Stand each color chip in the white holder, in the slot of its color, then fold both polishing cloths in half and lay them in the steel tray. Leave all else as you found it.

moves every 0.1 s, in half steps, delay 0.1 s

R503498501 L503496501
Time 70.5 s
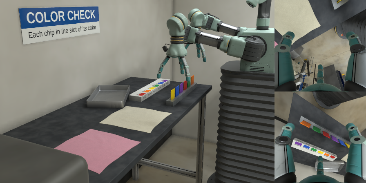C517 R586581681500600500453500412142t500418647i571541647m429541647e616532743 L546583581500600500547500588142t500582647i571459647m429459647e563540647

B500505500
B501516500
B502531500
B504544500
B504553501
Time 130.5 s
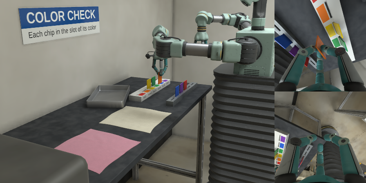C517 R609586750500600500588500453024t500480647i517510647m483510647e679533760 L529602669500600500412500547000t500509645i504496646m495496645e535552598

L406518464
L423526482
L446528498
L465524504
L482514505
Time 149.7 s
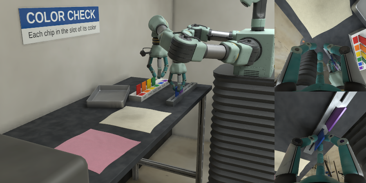C517 R556617641501600500589499454016t500485647i514508647m487508647e589546702 L526586595500600500412500547023t500520647i517490646m483490647e546544530

Rt500505500i495497500m505497500
Rt500505500i495497500m505497500
Ri495497500m506497500
Rt500500499i495497499m501499499
Ri494496499
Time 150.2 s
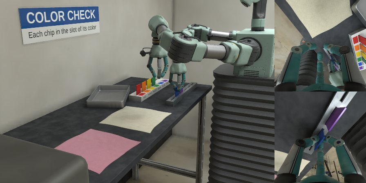C517 R556617641501600500589499454005t500488647i509506648m492505648e589546702 L526586595500600500412500547023t500520647i517490646m483490647e546544530

Rt500509496i491494495m510493494
Rt500522488i478487483m525485482
Rt500532479i467480466m536479466
Rt500533476i465479461m536478462
Ri466479463
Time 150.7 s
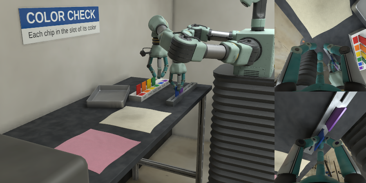C517 R556617641501600500589499454000t500490646i505504646m495504646e589546702 L526586595500600500412500547023t500520647i517490646m483490647e546544530

R503496501
R503486501t500531477
R503472501
R502448503
R501426512
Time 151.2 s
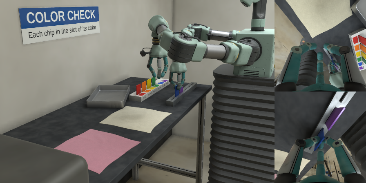C517 R556614641501600500589499454000t500491646i505504646m495504646e589544702 L526586595500600500412500547023t500520647i517490646m483490647e546544530

R493422541
R483430576
R475454610
R470476631
R468494639
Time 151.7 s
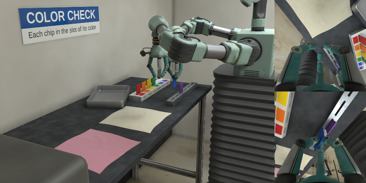C517 R552602656500600500589499454000t500491646i505504646m495504646e595535711 L526586595500600500412500547023t500520647i517490646m483490647e545544530

R469500641
R468500639
R468500639
R468500639
R468502639
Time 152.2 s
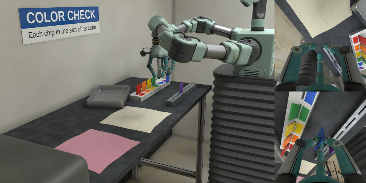C517 R545602685501600500589499454000t500491646i505504646m495504646e603536724 L526586595500600500412500547023t500520647i517490646m483490647e546544530

R469506629
R467510616
R466520590
R465526567
R468528543
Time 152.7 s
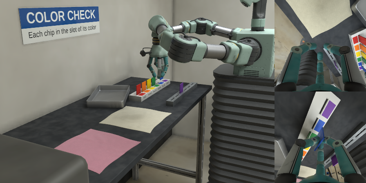C517 R537605707501600499589499454000t500491646i505504646m495504646e604539727 L526586595500600500412500547023t500520647i517490646m483490647e546545530

R476522526
R487514513
hold
R501500502
hold
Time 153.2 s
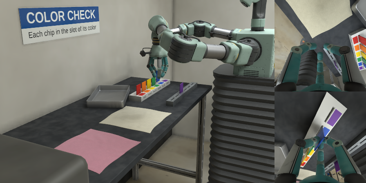C517 R533609710501600500589499454000t500491646i505504646m495504646e602542725 L526586595500600500412500547023t500520647i517490646m483490647e546545530

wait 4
R504498499
hold
hold
hold
R505502504
R504504507500498500500
R504508507
R505510504
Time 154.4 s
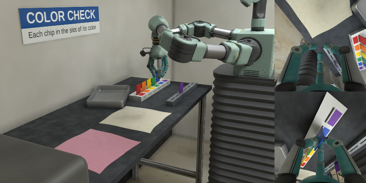C517 R533610711501600500589499454000t500491646i505504646m495504646e602542726 L526586595500600500412500547023t500520647i517490646m483490647e546545530

R504512502
R504512499
R503510501
R504510499
R503512501
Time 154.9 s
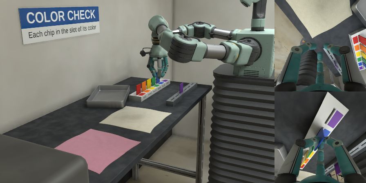C517 R533612711501600500589499454000t500491646i505504646m495504646e602544726 L526586595500600500412500547023t500520647i517490646m483490647e546544530

R503512501
R503510501
R504510499
R504510499
R504508499
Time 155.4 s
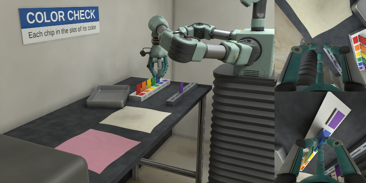C517 R533615711501600500589499454000t500491646i505504646m495504646e602546726 L526586595500600500412500547023t500520647i517490646m483490647e546544530

hold
hold
hold
R504498502t500524484i472483474m529482474
Rt500509495i489493493m511493493
Rt500499500i501500500m499500500
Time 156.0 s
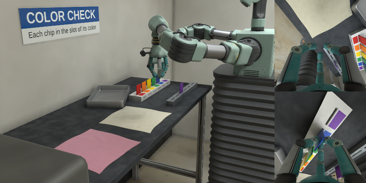C517 R533616711501600500589499454000t500490646i505504646m495504646e602546726 L526586595500600500412500547023t500520647i517490646m483490647e546544530

Rt500498500i502501500m498501500
Rt500498500i502501500m498501500
Rt500497499i503502499m497502499
Rt500495500i506502500m494502500
Ri506502500
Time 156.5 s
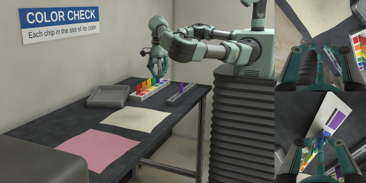C517 R533616711501600500589499454007t500486646i508506646m492506646e602546726 L526586595500600500412500547023t500520647i517490646m483490647e546545530

Rt500499501
Rt500501500
R504496499t500497500i504502500m495503500
R504488499
R504476499
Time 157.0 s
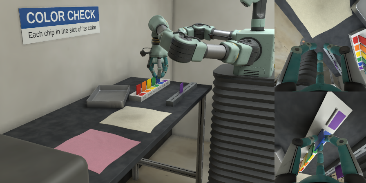C517 R533616711501600500589499454019t500482647i515509646m485509646e602546726 L526586595500600500412500547023t500520647i517490646m483490647e546545530

R504452499
R507434493
R521432467
R539444436
R556468407
